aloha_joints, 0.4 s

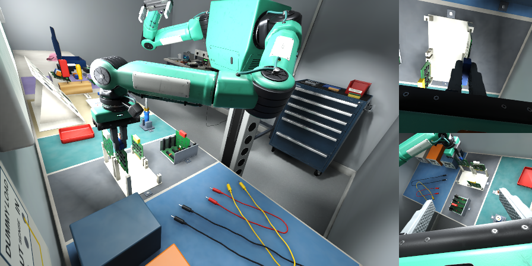R joints 62 45 -27 140 -97 88 44, 446 -125 533, 45 62 -64, 67 -71 -23, 110. L joints 64 37 -70 80 -111 90 140, 675 258 184, 0 0 -100, 98 19 0, 11. Torso joints 800. Camera 732 740 505, -50 -71 -49, -85 51 13
[1.124, 0.650, -1.228, 1.397, -1.934, 1.563, 2.445, 0.10, 1.076, 0.787, -0.474, 2.437, -1.693, 1.536, 0.762, 1.00, 0.800]

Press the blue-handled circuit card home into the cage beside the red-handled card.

[1.185, 0.760, -1.224, 1.684, -1.910, 1.593, 2.113, 0.00, 1.076, 0.787, -0.474, 2.437, -1.693, 1.537, 0.763, 1.00, 0.800]
